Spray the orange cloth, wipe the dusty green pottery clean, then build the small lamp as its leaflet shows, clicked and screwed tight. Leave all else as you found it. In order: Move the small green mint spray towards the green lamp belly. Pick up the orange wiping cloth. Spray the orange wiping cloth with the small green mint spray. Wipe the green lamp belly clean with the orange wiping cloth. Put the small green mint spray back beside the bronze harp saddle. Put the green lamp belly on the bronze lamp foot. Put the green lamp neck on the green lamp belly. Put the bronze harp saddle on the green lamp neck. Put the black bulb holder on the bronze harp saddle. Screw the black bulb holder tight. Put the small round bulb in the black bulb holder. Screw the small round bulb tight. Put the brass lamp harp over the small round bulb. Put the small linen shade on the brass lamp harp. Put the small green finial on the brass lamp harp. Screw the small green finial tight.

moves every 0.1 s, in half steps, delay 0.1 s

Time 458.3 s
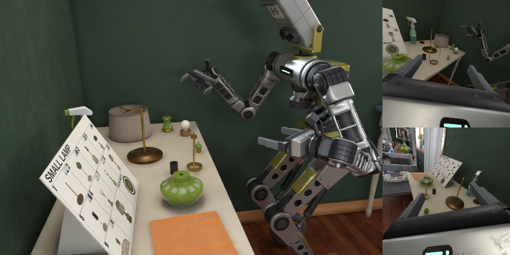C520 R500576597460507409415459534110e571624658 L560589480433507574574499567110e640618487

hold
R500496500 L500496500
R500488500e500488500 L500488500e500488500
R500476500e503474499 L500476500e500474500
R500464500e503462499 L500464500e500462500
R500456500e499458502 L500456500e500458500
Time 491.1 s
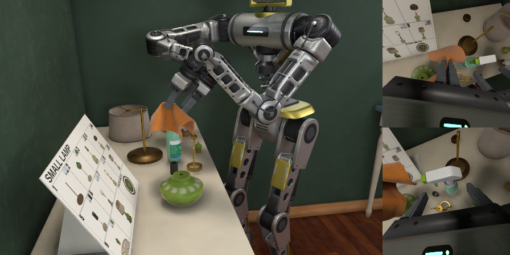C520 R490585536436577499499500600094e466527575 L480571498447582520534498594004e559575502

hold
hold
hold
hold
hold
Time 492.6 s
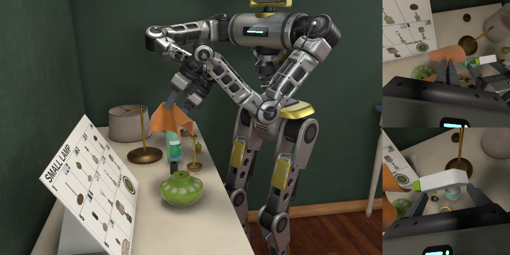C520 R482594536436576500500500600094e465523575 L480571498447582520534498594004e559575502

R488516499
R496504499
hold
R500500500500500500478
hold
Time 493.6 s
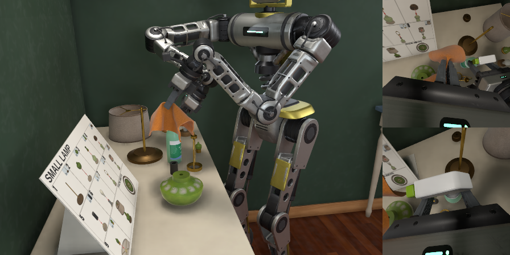C520 R480597535436577500500500600064e465524576 L480570498447582520534498594004e559575502

R501500510500500500490
R499500512500500500492
hold
hold
hold
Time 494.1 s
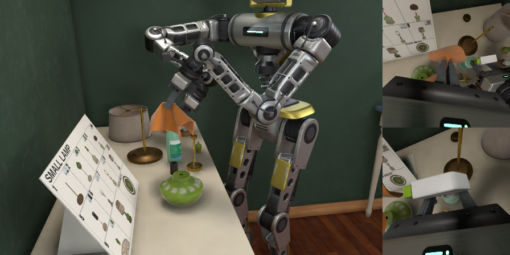C520 R480597537436577500500500600054e464524578 L480571498447582520534498594004e559575502

R499500502500500500490
hold
hold
hold
R501500498500500500510
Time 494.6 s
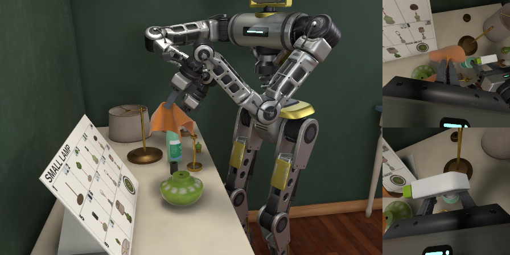C520 R480597538436577500500500600054e464524578 L480571498447582520534498594004e559575502

R502500494500500500506
R499500490500500500512
R501500488
R499500494499500502490
R499500502
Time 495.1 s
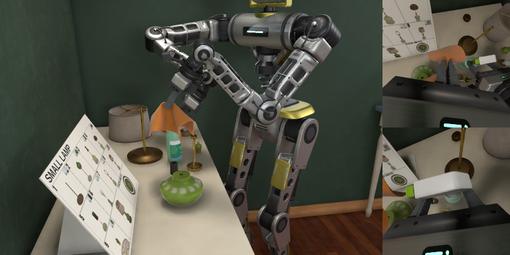C520 R480597536436577500500500600070e464524577 L480571498447582520534498594004e559575502

R500500507500500500488
R501500510
R499500509
hold
R501500503500500500494
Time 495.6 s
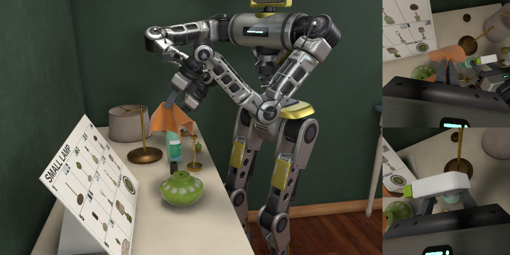C520 R480597537436576500500500600056e464524578 L480571498447582520534498594004e559575502

hold
R500500500500500500490
R500500500500500500490
R500500500500500500490
hold
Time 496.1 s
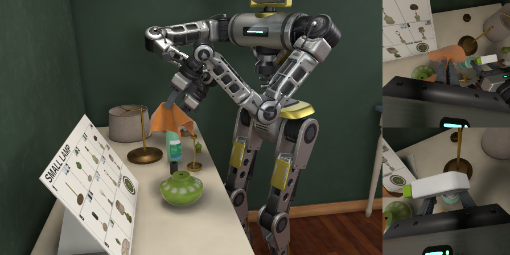C520 R480597538436576500500500600054e464524578 L480571498447582520534498594004e559575502

R499500497500500500510
R500500493500500500506
R501500491500500500516
R501500488
R498500492
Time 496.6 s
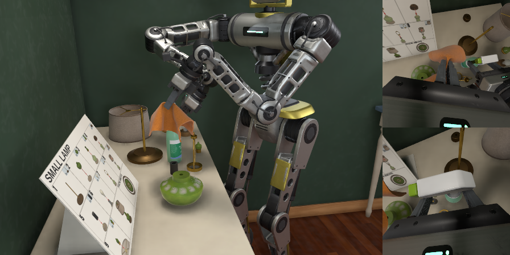C520 R480597536436576501500499600072e464524577 L480571498447582520534498594004e559575502

hold
hold
hold
hold
R500500500500500500516
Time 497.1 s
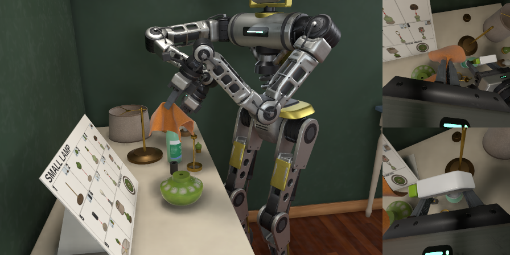C520 R480597535436576500500499600072e465524576 L480571498447582520534498594004e559575502

hold
hold
hold
R510490499
R524472499
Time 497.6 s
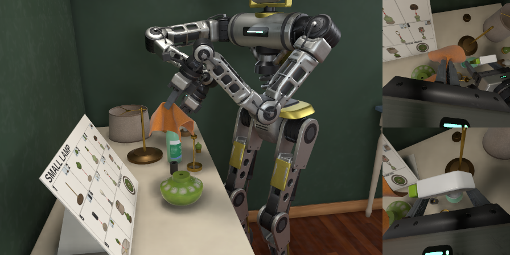C520 R480597535436576501500499600088e465524576 L480571498447582520534498594004e559575502

R537454498e508474474
R544446498e513450458
R540438501502496494500e511424469 Le503500499
R529426503504488486500e500420507
R503420499507476478500
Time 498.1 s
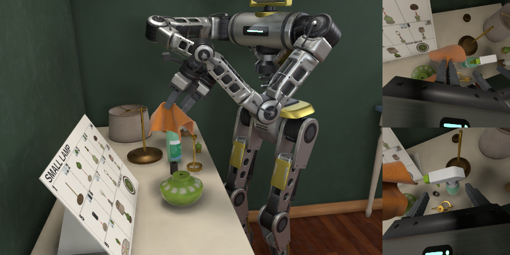C520 R490583535438578499497499600088e467514570 L480571498447582520534498594004e559575502

R469422492509464472500
R442434476503456473500 L508504503496498502500
R424454459496454481500e483492619 L526516508493494503500
R416474446492452490500 L543526512491490499500
R412490437490450501500 L549528513495484489500e536524512
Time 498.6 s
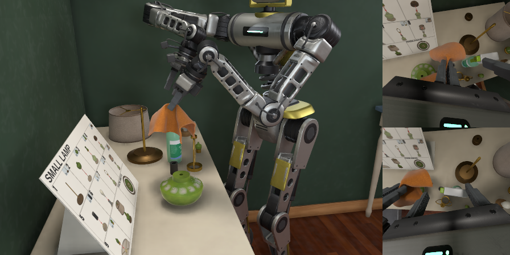C520 R478566529459589482461500592088e462501595 L484573499445582516531502595004e562577503

R416500427487452506500 L544526513498484484500e527514499
R425508418487452508500 L532520509499488487500e518508491
R435514411487452513500 L517512507500494493500e510504492
R443518405484454516500 L508506503
R455518405483456518500 L503502502501498498500
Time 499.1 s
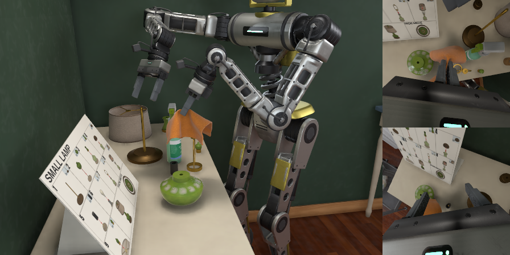C520 R457566507468583455424505565088e461506601 L492578502452587509521501598004e569582504

R468516411484460516500
R481514427488470514500 L500498500
R489512447492478512500
R495508468494486508500
R500506486
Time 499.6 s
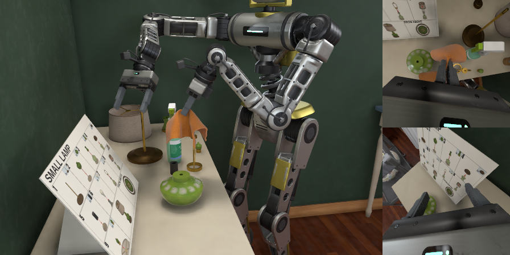C520 R450570487473574438408500540088e461511592 L493578502452587509520500598004e569582504

hold
hold
hold
hold
hold
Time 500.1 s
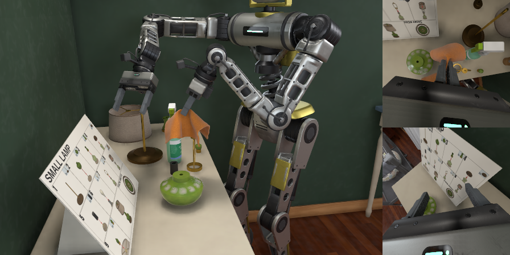C520 R450570486473573437408500539088e461512591 L493578502452587509520500598004e569582504

hold
hold
hold
hold
hold
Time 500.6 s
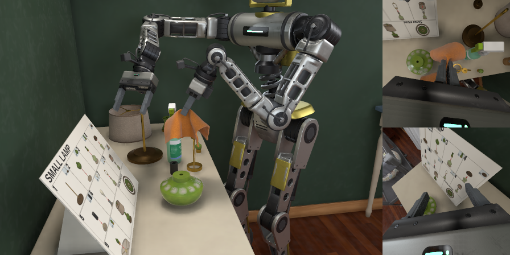C520 R450570486473573437408500539088e461512591 L493578502452587509520500598004e569582504

hold
hold
hold
hold
hold
